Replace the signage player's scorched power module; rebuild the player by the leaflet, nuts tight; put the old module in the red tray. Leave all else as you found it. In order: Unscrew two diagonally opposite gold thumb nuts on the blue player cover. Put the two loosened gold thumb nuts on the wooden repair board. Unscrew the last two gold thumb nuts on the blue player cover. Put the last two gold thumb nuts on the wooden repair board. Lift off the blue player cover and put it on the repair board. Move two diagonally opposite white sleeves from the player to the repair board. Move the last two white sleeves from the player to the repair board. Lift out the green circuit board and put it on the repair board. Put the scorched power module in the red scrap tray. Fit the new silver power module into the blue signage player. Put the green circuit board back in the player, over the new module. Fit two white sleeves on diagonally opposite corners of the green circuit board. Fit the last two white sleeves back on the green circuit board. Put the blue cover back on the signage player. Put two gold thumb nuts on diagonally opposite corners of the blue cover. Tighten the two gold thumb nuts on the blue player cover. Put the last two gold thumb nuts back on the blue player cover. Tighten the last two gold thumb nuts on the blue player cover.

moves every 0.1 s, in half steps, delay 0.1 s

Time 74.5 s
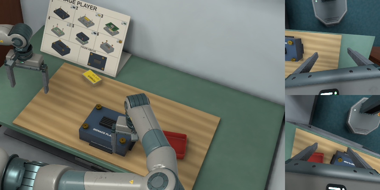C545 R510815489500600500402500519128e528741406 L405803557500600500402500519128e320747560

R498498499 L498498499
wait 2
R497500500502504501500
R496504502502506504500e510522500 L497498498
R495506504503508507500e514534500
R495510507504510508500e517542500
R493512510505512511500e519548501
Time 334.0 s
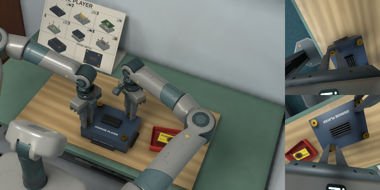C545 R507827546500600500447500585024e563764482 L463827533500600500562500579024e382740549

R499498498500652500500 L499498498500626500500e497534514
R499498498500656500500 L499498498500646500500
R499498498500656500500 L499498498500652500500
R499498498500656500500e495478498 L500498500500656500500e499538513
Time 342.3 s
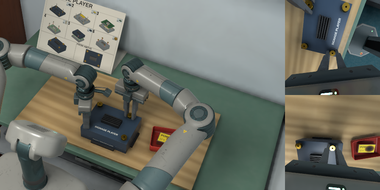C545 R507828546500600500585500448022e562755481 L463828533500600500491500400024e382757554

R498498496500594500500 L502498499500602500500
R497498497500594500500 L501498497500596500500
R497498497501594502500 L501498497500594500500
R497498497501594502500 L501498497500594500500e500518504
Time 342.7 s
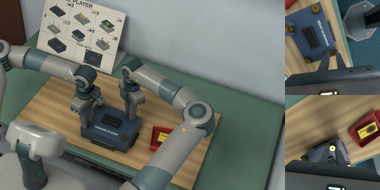C545 R507828546500600500549500413022e561752480 L463828533500600500439500421024e382760555

R499498498500594500500 L501498497500594500500
R499498498500588500500 L502498499500588500500
R499498498500474500500 L499498498500474500500
hold
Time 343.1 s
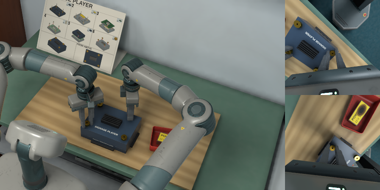C545 R507828546500600500504500400022e560750480 L463828533500600500409500458023e382763556

hold
hold
hold
L499498498500518500500
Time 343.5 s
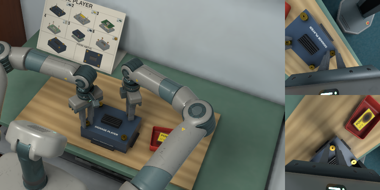C545 R507828546500600500528500404022e561751480 L463828533500600500423500436022e382763556

L499498498500544500500
L499498498500564500500
L500498500500572500500
L500498500500576500500e499512503
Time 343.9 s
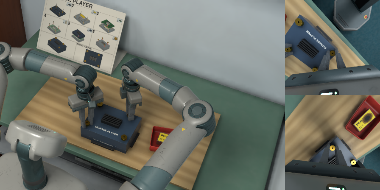C545 R507828546500600500530500404022e561751480 L463828533500600500411500454022e382764556

L500498500500574500500
L500498500500562500500
L499498498500548500500
R499498498500500500500 L499498498500500500500
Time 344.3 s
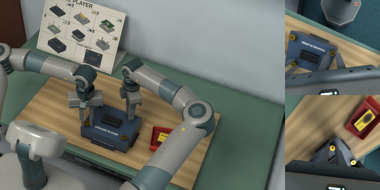C545 R507828546500600500530500405022e561751480 L463828533500600500401500489022e382765556

hold
hold
hold
hold
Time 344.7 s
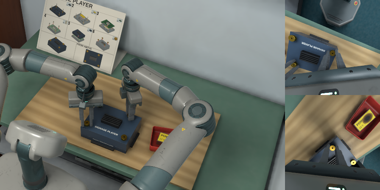C545 R507828546500600500530500405022e561751480 L463828533500600500401500488022e382766556

R499498498500500500538 L499498498500496500538
hold
hold
hold
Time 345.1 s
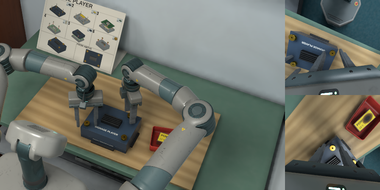C545 R507828546500600500530500405060e561751480 L463828533500600500401500486060e382765556

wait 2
R501494497 L499494498
R508484492 L494486507
R520470485 L486476519
R542462471 L472468541
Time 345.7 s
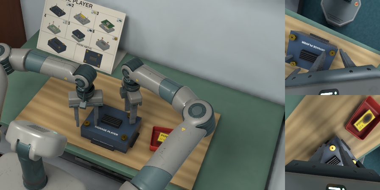C545 R507827546500600500530500405060e561751480 L463827533500600500401500486060e382765556

R568460455 L456466563
R588464442 L442468582
R600470434 L435470592
R604476433 L432474595e428500490
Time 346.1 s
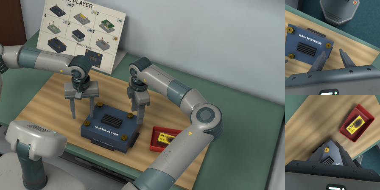C545 R516821540500600500530500405060e568749472 L458822542500600500401500486060e374764555

R604482433 L434478594
R593486438 L439482586
R578490448 L451486572
R554494463 L464490548
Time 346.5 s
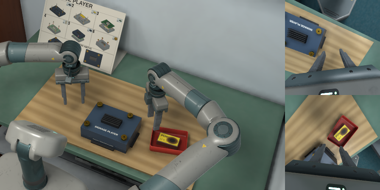C545 R532818530500600501530501405060e579749458 L447819557500600499401500486060e363764554

R530496478 L479492527
hold
hold
L498498501
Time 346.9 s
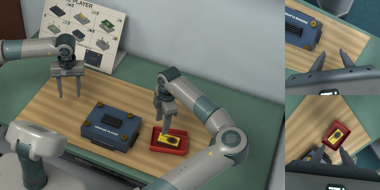C545 R539818526500600500530500405060e583750452 L443818563500600499401500486060e360765553

hold
hold
hold
hold
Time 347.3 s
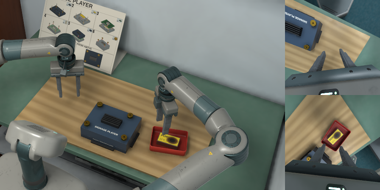C545 R539818526500600500530500405060e583750452 L443818563500600500401500486060e360765553

hold
hold
hold
hold
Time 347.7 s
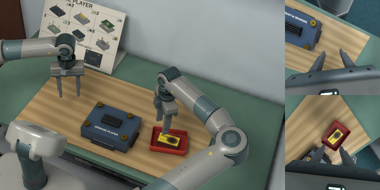C545 R539818526500600500530500405060e583750452 L443818563500600500401500486060e360765553

done
